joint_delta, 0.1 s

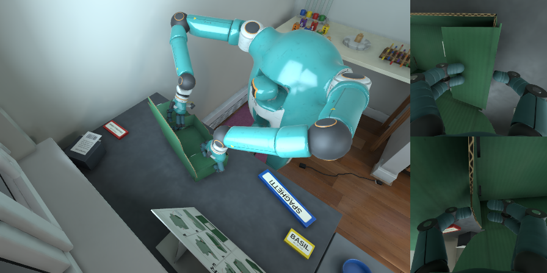R joints 87 74 -93 123 53 -59 -5, 476 -236 57, 43 2 -90, 4 100 4, 25, tips 0 -20 129, 12 22 131, -12 22 131. L joints 110 48 -109 104 106 -42 -23, 443 41 71, 0 -28 -96, 2 96 -28, 46, tips 0 32 130, 12 -31 130, -12 -31 131. Torso joints 467. Base. Camera 752 445 838, -36 -53 -77, -83 56 1

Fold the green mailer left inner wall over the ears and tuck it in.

R500500500500500500500494t500501500i500495500m500495500 L500500498499499498500499t500500501i500499500m500501500
